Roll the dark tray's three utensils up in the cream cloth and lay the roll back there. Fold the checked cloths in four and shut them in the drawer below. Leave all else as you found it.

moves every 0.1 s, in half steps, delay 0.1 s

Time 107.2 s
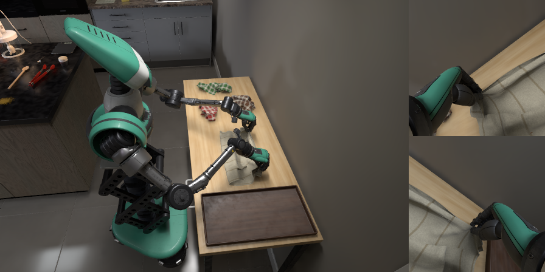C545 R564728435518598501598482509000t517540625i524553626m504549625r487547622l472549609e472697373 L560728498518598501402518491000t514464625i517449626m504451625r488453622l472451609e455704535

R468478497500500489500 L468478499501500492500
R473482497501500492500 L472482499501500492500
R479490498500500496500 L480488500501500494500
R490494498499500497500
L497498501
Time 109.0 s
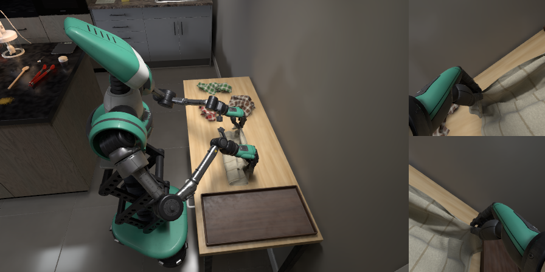C545 R551720434533594503594467508000t517540625i524553626m504549625r487547622l472549609e464699363 L546720497533594503406533491000t514464625i517449626m504451625r488453622l472451609e443709542

R456492496501500487500 L452492495501500487500
R455494498502498486500 L454496495499500487500
R455500498502498486500 L454500495499500487500
R455504498501500487500 L454504495502500486500
R455510498501500487500 L454510495502500486500
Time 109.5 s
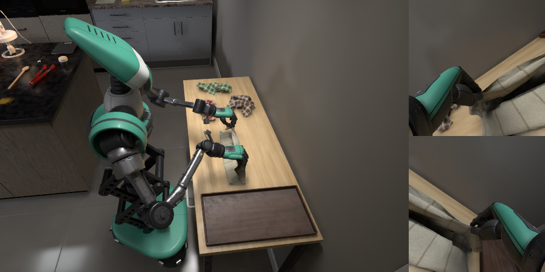C545 R541718433544590505589456508000t517541625i524553626m504549625r487547622l472549609e455701356 L536718495544590504411544491000t514464625i517449626m504451625r488453622l472451609e432711547

R456514496499500487500 L456514496501498487500
R456520496500500485500e463500480 L455520498501498487500
R456524496502500486500 L456522496501500487500
R456528496502500486500 L455528498502500486500
R458528497501500487500 L458530497500500485500e450498511
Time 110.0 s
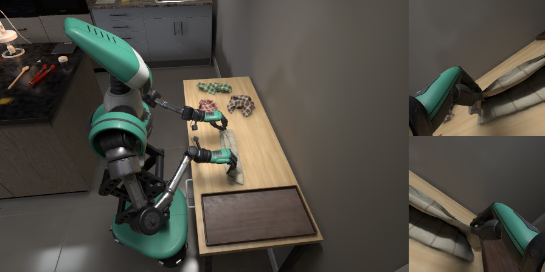C545 R529723432556583506583444508000t517541625i524553626m504549625r487547622l472549609e445701351 L523723494555583505417556492000t514464625i517449626m504451625r488453622l472451609e419713550

R467526497500500489500 L466526498500500489500
R475520498501500494500 L477518499501500494500
R488512497 L489510500
R496504498
hold
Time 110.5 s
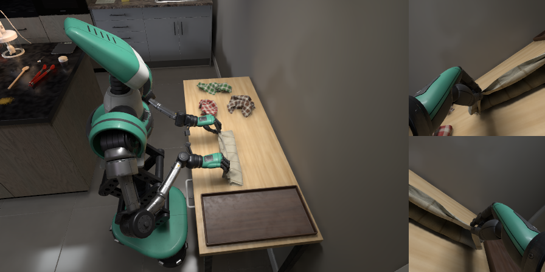C545 R523728432561579506579439508000t517541625i524553626m504549625r487547622l472549609e438702349 L517727493561579506422562493000t514464625i517449626m504451625r488453622l472451609e409712551

L500500500
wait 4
R496506500 L496506500
R491512501 L489512500
R487518501 L483520499
R483522499501502498500 L481522498
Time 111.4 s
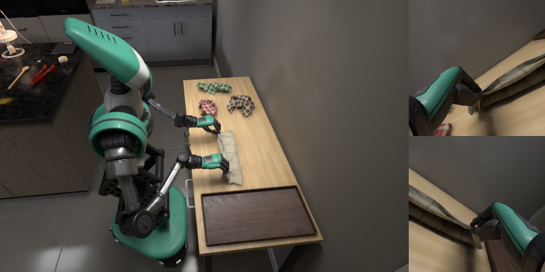C545 R522729432561579506579439507000t517541625i524553626m504549625r487547622l472549609e437702348 L516729493561579506421561493000t514464625i517449626m504451625r488453622l472451609e408712551

R481526498 L481524498
R481526498 L481526498501500498500
R483526499 L479526498
R483524499 L478526499
R486520498498500499500 L485520500
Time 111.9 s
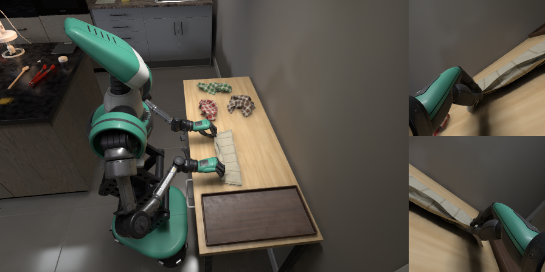C545 R517736431562579506578438507000t517541625i524553626m504549625r487547622l472549609e434704349 L511736493562578506422562493000t514464625i517449626m504451625r488453622l472451609e403712551

R489514500 L489514500
hold
R498502499
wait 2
Rt501524490
Rt500514494i496492497m500501499r500506501l499506501 Lt502483493i503507497m500498499r499494500l498494501
Rt499496499i497507500m500514501r500513501l498516501 Lt501500498i503493500m500486501r499485501l498487501
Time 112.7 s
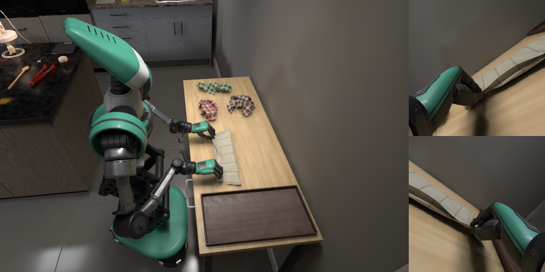C545 R515738431562578505578438507000t517541625i524553626m504549625r487547622l472549609e432704349 L509738493562579506422562493000t514464625i517449626m504451625r488453622l472451609e401712551

Rt498482499i498517499m500519501r500522500l500523501 Lt501514499i502481500m500481500r499477500l499474500
Rt499479500i499517499m501516500r500516500l501518500 Lt500517500i501480500l501480500
Rt500482500i499515498m501512499r501508499 Li501484500m500488500r501490499l502488499
Rt500493500i499506499r501506499l501505499 Lt500506500i501494499r501495499l502496499
Li500499500
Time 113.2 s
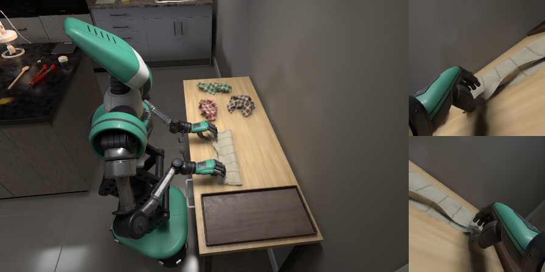C545 R515738431562578505578438507032t515523624i521571626m504568625r487568622l472572610e432704349 L509738493562579506422562493032t515477624i521429626m504431625r487430622l472427610e401712551

Rr500504500 Lm500499500r500498500
hold
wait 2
R496498500501500503500 L496498500499500502500
R493496501499500506500 L491496501498500506500
R489492500500500511500e508490492 L487492501498500510500
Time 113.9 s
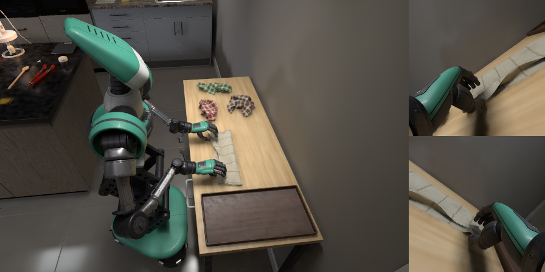C545 R515738431561579506578438507036t515521624i521572625m504572625r488572622l472575609e432704349 L509738493561579506422562493035t515479624i521428626m504428625r487427622l473425609e401712551

R487488499499500513500 L487488501499500513500
R489482495498500519500 L489482504499500517500
R494478493499500523500 L492478509499500523500
R497470488497500527500 L494470515499500528500
R496466483497500527500 L496466520499500528500e534484523
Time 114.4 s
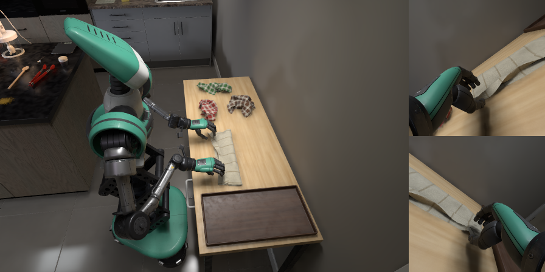C545 R512735430550587505586450507036t515521624i521572625m504572625r488572622l472575609e434701346 L505735494550586504414550491035t515479624i521428626m504428625r487427622l473425609e402710553

R496458479499500528500 L497460527499500528500
R498456475499500528500 L498456530497500527500
R499462478498500521500 L498462525498500521500
R500472485498500514500 L498470519500502515500
R499484491 L500484511
